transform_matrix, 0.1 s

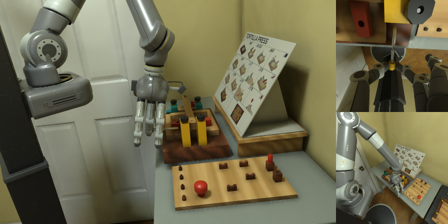R 264 -244 115, -18 12 -98, -56 -83 0, 13, tips 0 -20 176, 30 97 175, 0 16 178, -30 97 175. Base. Camera -100 -926 461, 51 78 -36, 81 -58 -11
matrix: 0.809 -0.561 -0.176 0.264 -0.549 -0.827 0.118 -0.244 -0.212 0.001 -0.977 0.115; gripper: 0.013; thumb: 0.000 -0.020 0.176; index: 0.030 0.097 0.175; middle: 0.000 0.016 0.178; ring: -0.030 0.097 0.175
base: 0.000 0.000 0.000

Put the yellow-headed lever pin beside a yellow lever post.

matrix: 0.812 -0.558 -0.170 0.266 -0.547 -0.830 0.112 -0.245 -0.203 0.002 -0.979 0.115; gripper: 0.000; thumb: 0.000 -0.014 0.173; middle: 0.000 0.007 0.175
